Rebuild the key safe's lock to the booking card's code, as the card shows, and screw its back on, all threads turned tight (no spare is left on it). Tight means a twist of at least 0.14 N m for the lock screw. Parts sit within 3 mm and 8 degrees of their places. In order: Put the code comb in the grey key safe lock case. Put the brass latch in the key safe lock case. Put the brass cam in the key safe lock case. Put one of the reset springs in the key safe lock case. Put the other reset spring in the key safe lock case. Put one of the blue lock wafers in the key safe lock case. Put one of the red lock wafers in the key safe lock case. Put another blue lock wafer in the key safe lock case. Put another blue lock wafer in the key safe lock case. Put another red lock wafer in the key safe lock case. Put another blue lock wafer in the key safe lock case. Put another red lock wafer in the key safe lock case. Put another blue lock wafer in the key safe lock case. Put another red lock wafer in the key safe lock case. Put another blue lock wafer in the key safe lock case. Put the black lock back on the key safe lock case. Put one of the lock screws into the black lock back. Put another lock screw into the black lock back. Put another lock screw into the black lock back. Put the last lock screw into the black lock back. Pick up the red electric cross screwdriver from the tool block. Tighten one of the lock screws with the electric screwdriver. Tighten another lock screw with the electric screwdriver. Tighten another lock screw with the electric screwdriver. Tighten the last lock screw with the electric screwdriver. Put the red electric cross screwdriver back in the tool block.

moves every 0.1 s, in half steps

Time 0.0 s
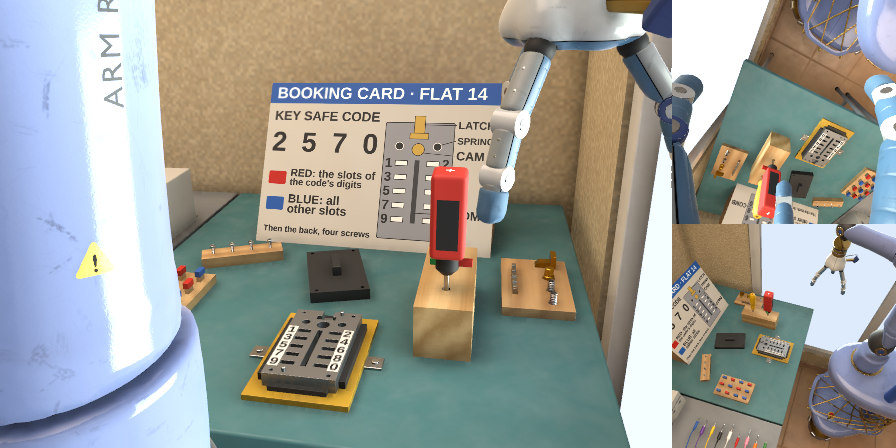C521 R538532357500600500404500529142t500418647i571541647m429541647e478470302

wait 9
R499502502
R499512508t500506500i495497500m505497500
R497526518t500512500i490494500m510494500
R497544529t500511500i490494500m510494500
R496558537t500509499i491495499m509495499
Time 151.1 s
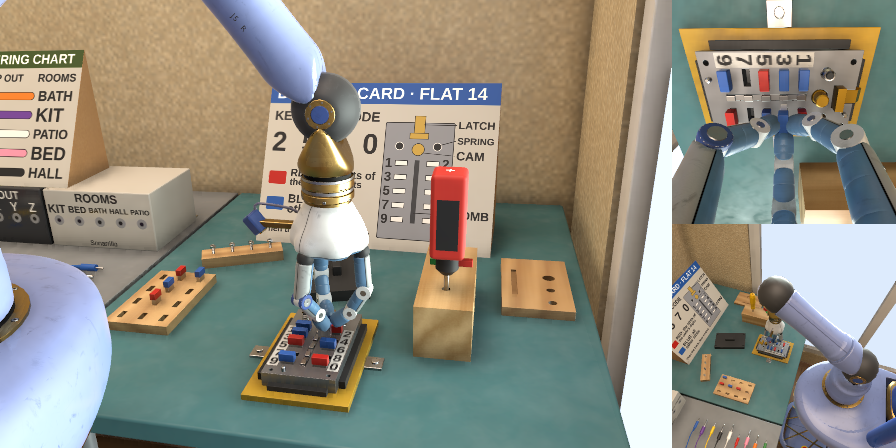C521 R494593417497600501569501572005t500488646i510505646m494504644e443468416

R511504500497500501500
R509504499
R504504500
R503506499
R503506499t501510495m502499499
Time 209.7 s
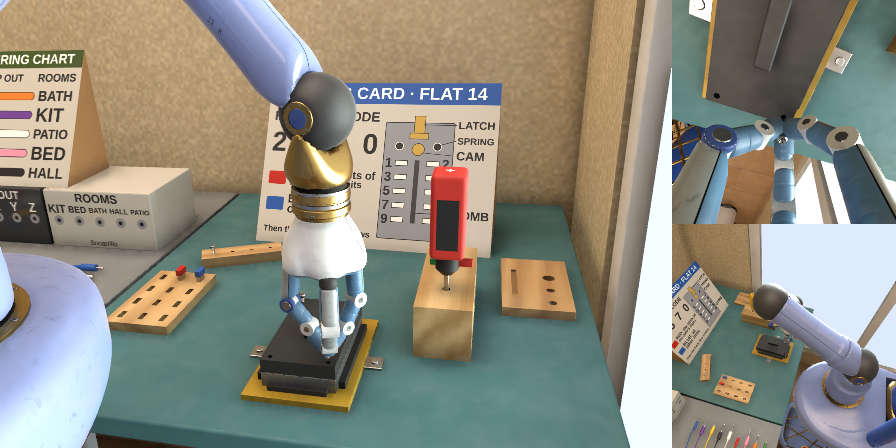C521 R493590399499600500592501461000t500492645i505503644m493504645e439471419

hold
hold
R501504503497500503500
R502508505494500504500
R501508503
R500508500
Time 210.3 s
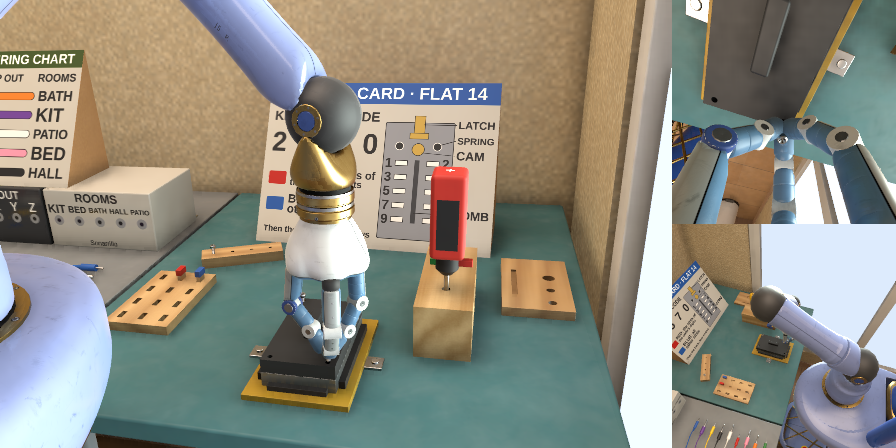C521 R493592399497600497592501461000t500492645i505503644m493504645e439473421

R499508497
R500510500
R500508500
hold
hold
Rt500507496i493496496m508494495
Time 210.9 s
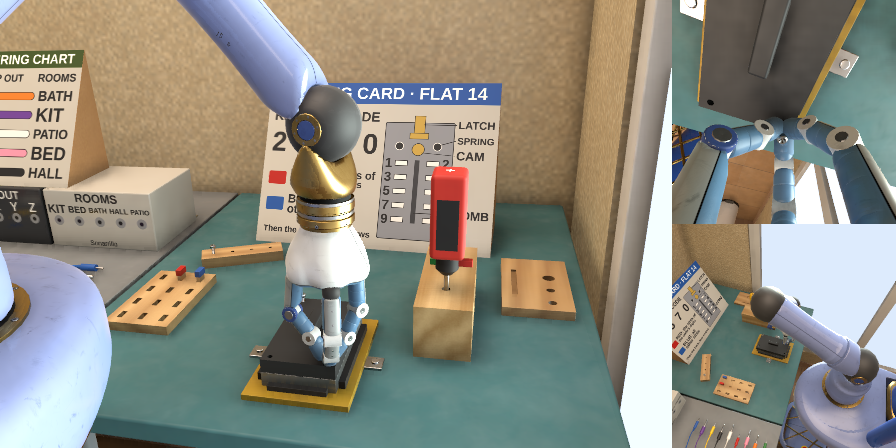C521 R493594399497600497592501461000t500492645i505503644m493504645e440474421

Rt500503499i497498499m503497498
Rt500499500i501500500m499500500
Ri501500500m499501500
Rt500498500i501501500m499501500
Rt500498500i502501500m498501500
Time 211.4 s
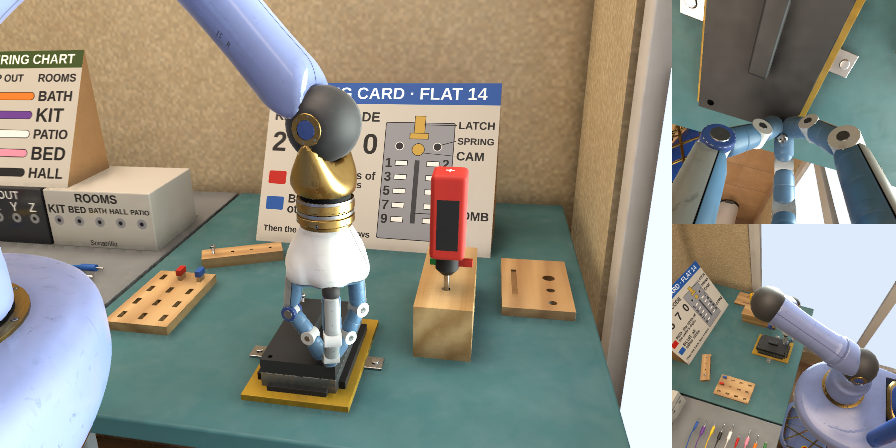C521 R493594399497600497592501461003t500490645i507504645m491505645e440474421

Rt500496500i503502500m497502500
Ri504502500
Rt500496501i505503501m497502501
Rt500497501i504503501m497502501
Ri503502501
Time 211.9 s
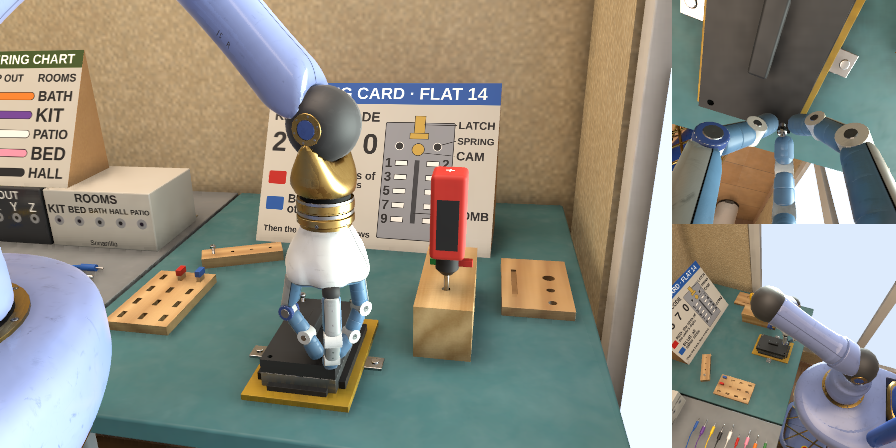C521 R493594399498600497592501461013t500485646i512507645m487507646e440474421

Rt500498500i502502501m498501501
Rt500499500i502501501
hold
hold
R500492500
R499484502
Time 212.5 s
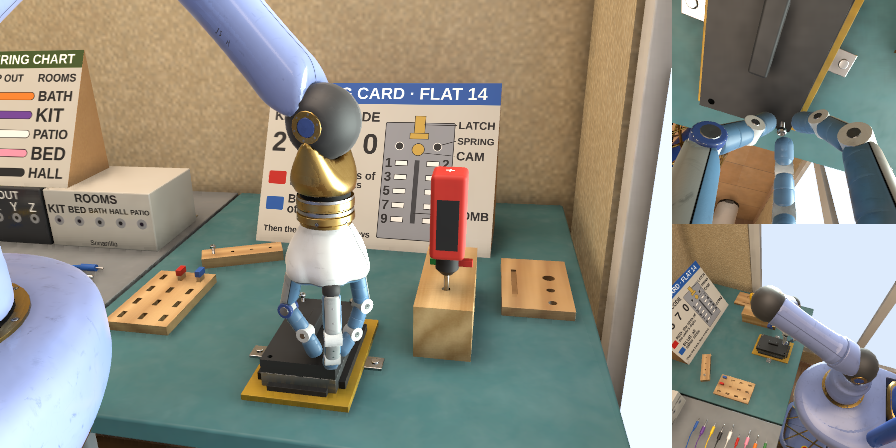C521 R493593399498600497592501460017t500483646i514508646m486508647e440474421

R493476512
R485472526
R473472550
R463476569500498500500e435492506
R454482583e428498507
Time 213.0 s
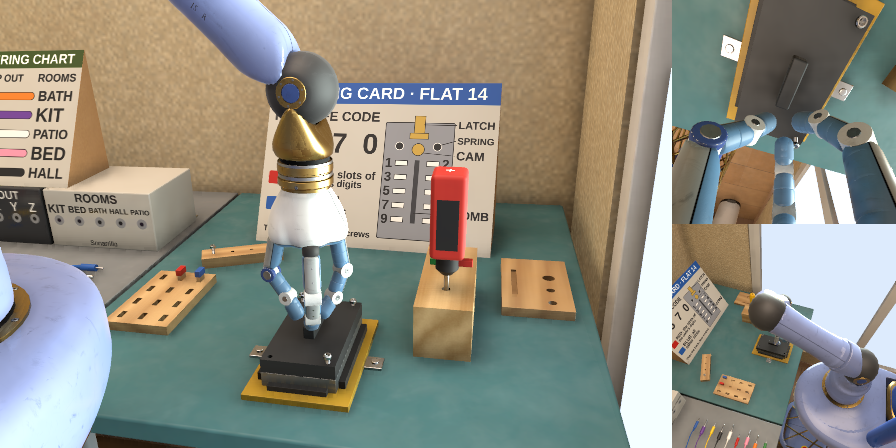C521 R487586411498600497592501461017t500483646i515508646m486508647e429470421

R450484592502498501500e431500506
R449488594
R448492596503498499500
R449494594
R449494594
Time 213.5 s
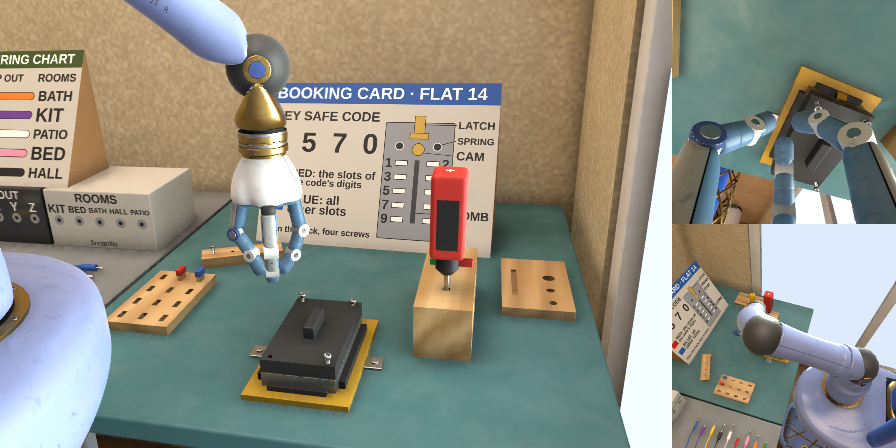C521 R473583436498600498593501462017t500483646i515508646m486508647e412471422

R449498594502498501500e455522505
R449500594503496499500e458526507
R449502594e465528507
R449504594e473530508
R449508594502498501500e478534511
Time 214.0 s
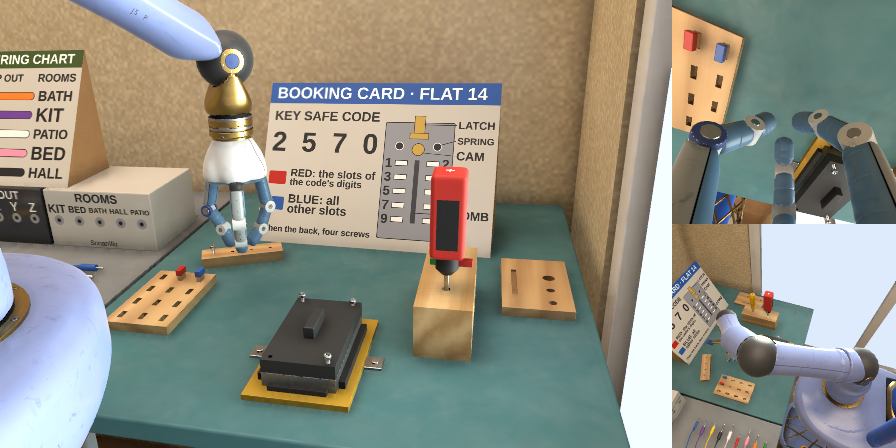C521 R460584461499600498593500464017t500483646i515508646m486508647e402478424

R449510594e482540512
R450512592504498500500
R450514592504498500500
R453516589
R459520580503498499500
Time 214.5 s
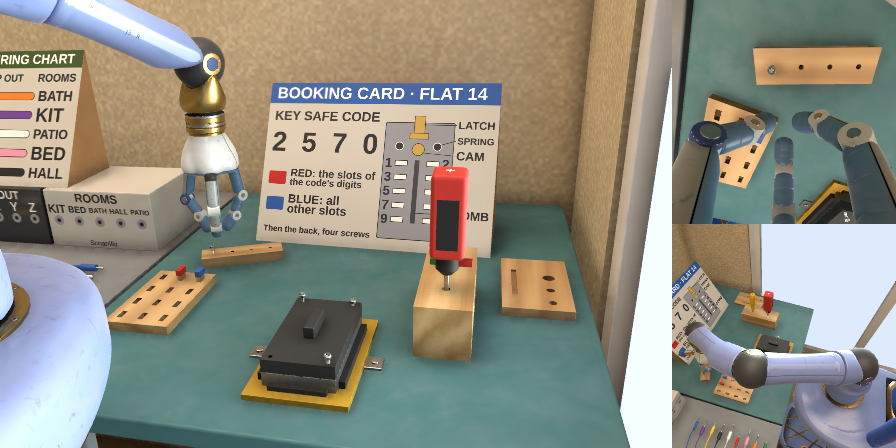C521 R446588485500600499594500466017t500483646i515508646m486508647e400490427

R468526563
R479530541
R492528520
R500520506
R502512501
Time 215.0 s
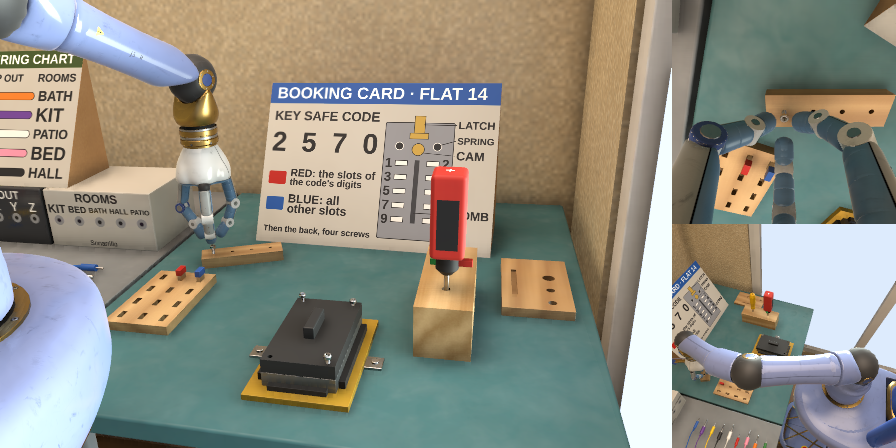C521 R442594492500600499594500466017t500483646i515508646m486508647e402499430

hold
hold
hold
R500508500502498501500
R500518500
R501522498
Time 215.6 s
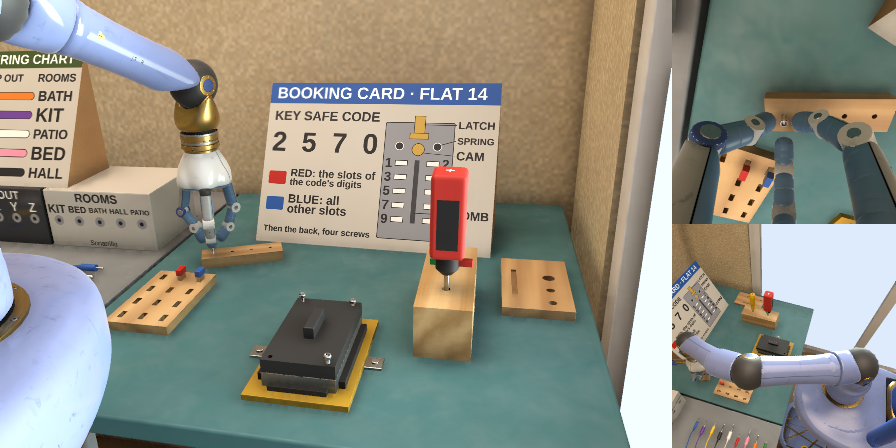C521 R442596492500600500594500467017t500483646i515508646m486508647e402500430

R500520500
R500514500
R500510500
hold
hold
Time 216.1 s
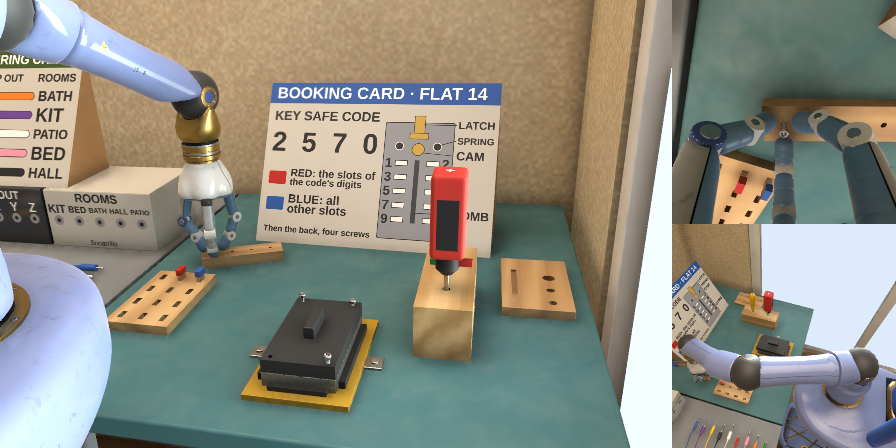C521 R443600492500600500594500467017t500483646i515508646m486508647e403502431

Rt500502500i498499500m502499500
Rt500504500i496498500m504498500
Rt500504500
Rt500504500i496498500m504497500
Rt500502499i497498498m503498498
